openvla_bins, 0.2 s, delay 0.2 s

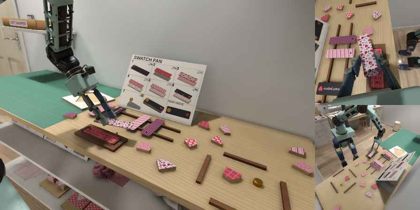R -192 44 678, 55 82 18, -27 37 -89, 44. Camera 413, 7 -91 -40

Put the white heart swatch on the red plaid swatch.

116 134 130 127 136 133 64
